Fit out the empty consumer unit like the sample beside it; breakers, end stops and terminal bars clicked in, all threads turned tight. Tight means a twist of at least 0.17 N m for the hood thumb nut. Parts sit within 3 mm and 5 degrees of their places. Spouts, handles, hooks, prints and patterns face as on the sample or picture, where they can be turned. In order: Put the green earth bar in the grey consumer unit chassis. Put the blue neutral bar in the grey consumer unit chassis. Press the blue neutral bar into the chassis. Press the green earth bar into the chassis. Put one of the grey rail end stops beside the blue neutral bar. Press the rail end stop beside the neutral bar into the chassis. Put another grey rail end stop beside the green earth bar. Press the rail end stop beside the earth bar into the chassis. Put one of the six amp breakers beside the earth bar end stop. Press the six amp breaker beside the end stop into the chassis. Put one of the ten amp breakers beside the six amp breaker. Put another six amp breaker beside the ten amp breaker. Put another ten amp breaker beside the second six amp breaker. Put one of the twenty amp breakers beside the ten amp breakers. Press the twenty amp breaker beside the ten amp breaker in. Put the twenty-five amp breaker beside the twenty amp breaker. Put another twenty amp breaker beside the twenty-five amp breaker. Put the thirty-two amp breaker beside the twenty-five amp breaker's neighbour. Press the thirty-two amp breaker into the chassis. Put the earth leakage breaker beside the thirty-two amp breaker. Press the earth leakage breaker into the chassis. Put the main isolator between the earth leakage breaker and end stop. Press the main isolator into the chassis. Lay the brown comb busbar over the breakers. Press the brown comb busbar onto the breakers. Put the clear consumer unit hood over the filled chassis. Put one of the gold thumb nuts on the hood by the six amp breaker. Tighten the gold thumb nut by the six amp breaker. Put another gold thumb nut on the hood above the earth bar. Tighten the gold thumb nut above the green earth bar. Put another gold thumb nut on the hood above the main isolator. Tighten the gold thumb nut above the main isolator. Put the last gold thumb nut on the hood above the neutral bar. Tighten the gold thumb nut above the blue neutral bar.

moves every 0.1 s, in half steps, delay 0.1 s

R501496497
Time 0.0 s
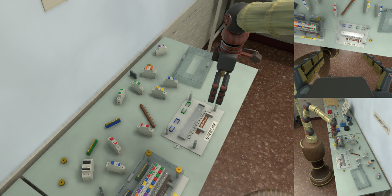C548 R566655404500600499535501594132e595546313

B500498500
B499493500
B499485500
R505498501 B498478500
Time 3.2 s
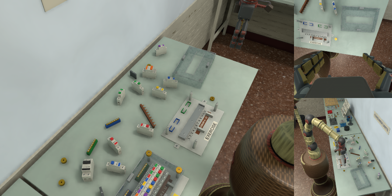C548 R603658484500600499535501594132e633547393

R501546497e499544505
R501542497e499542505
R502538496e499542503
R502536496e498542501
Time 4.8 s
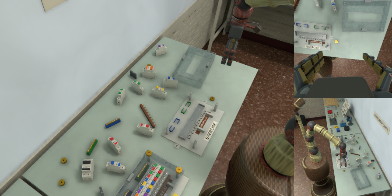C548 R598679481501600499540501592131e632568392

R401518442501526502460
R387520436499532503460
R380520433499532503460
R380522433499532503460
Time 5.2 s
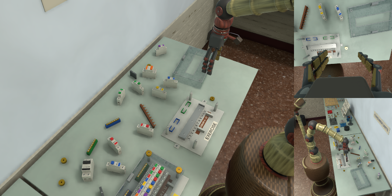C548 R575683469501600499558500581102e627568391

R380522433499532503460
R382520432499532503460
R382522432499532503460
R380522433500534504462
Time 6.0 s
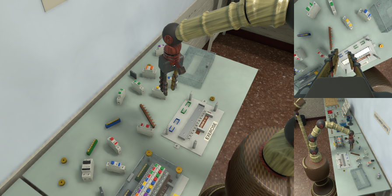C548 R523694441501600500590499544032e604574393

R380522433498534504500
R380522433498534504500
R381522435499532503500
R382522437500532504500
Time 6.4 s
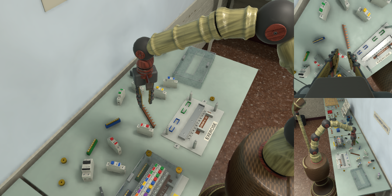C548 R497699427502600500598499521032e587582393

R381522438500534504500
R382522437499534503500
R379520436499532503500
R382522437499532503500
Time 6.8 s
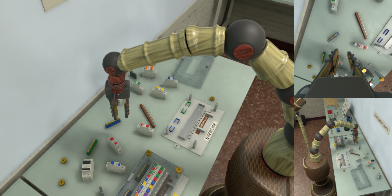C548 R471704413501600500600499496032e568594389

R386522439498532504500
R393522444498532504500
R414522455500528504500
R437528467500520504500
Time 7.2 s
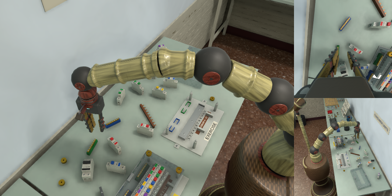C548 R447710400501600500596499473032e550612385

R461542481499512503500
R479558491
R493566500
R501562502
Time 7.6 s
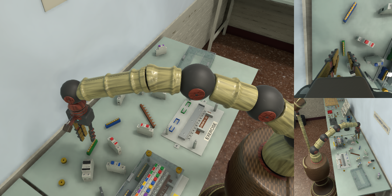C548 R439721396501600500594499466032e541625383

R504542502
R504522502
hold
hold
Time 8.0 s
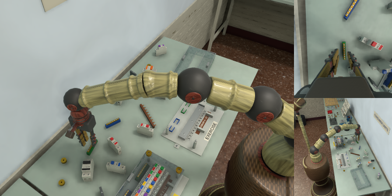C548 R439729396500600500594500466032e539629383

R503496501
hold
hold
hold
R505494501
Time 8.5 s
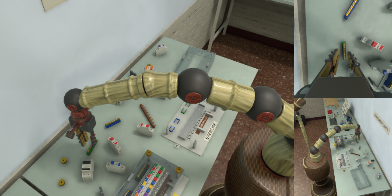C548 R439730396500600500594500466032e539629383

R508492502
hold
R505494501
hold
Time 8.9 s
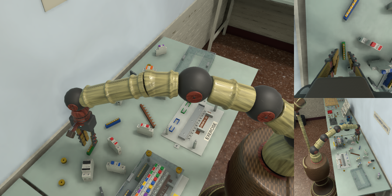C548 R439729396500600500594500466032e540628383

hold
R507506500
R510516501
R510524501
R505524501500500500468
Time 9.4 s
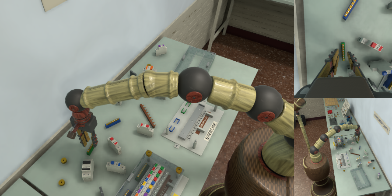C548 R440731396500600500594500466032e540629383

R505524501
R504518502
R503506501
hold
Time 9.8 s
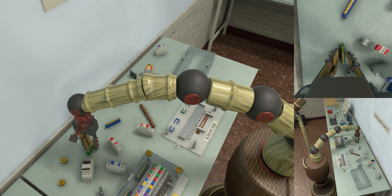C548 R440737396501600500594499466029e539631383

hold
hold
hold
hold
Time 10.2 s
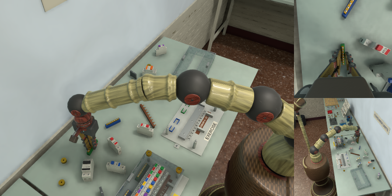C548 R440737396501600500594499466013e539631383

R504478502
R504454502
R503418501
R507396500
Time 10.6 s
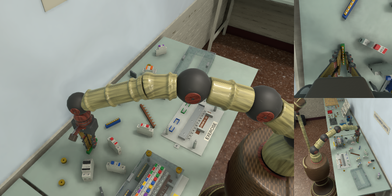C548 R440733396500600500594500466012e540629383

R518388508
R536400518500500500500
R570436538500502500500
R600472553500506500500
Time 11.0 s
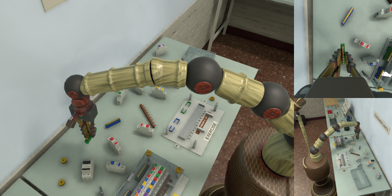C548 R444712398500600500594500466012e546617383

R619492562499508498500
R622494563499506498500
R622496563501506497500
R621496564501506497500
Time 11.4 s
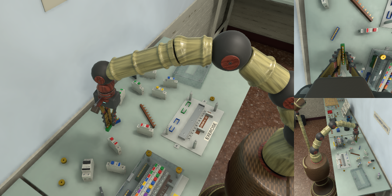C548 R467709410499600500593501462012e563599388

R621496564501508497500
R622496563501508497500
R623496565501506497500
R622496566502506499500
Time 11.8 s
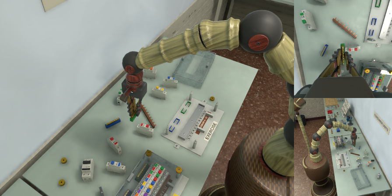C548 R493709423499600500590501457012e580587392

R622496566502506499500
R623496565501506497500
R622496566499506498500
R621498564501508497500
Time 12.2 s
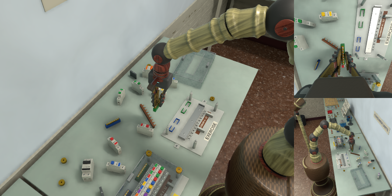C548 R519708437499600500588501453012e596580395

R618498563501508497500
R611498560501506497500
R594508550501504497500
R570522538502504496500
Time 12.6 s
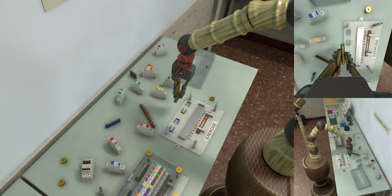C548 R544709450499600499586500449012e609576397

R541544523
R520558511502500499500
R506566503
R503558501
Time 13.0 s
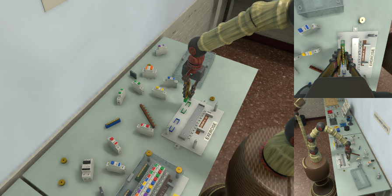C548 R554718455500600500585499447012e609578401

R502540499
R502520499
R502506496
hold
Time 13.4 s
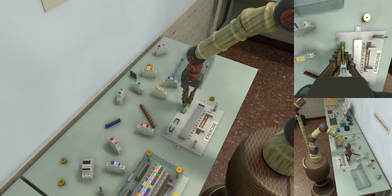C548 R554728456500600500585500447012e605582405

hold
hold
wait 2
R501498497
R500498496
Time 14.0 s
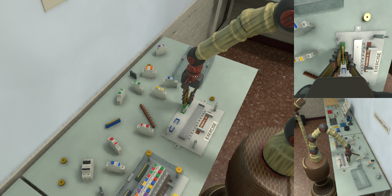C548 R554728456500600500585500447012e605582405

hold
hold
R502496499
R502498499
R501510497
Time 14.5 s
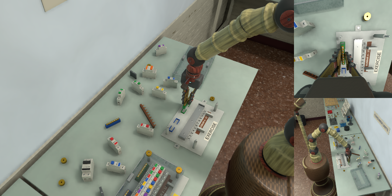C548 R554728455500600500585500447012e605582405

R500522496
R500526496
R499522498
R502518499
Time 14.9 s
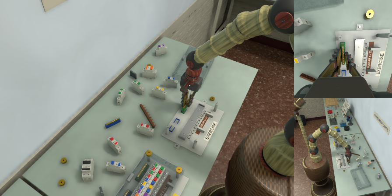C548 R554733455500600500585500447012e603584407

R502516499
R502520499
R502526499
R502538499
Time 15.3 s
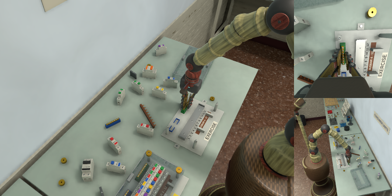C548 R554736455500600500585500447012e601586409

R502546499
R502548499
hold
hold
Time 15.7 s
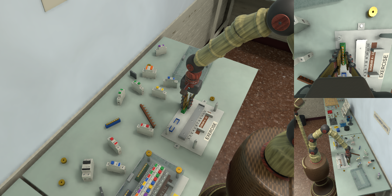C548 R554737455499600501585501447013e600587410

R502530499
R502518499
R502504499
R502492499
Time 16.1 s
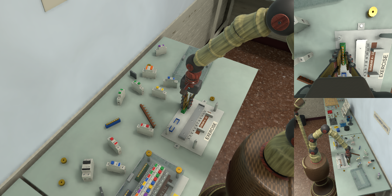C548 R554737455500600500585500447012e600586409

R502490499
hold
hold
R502492499
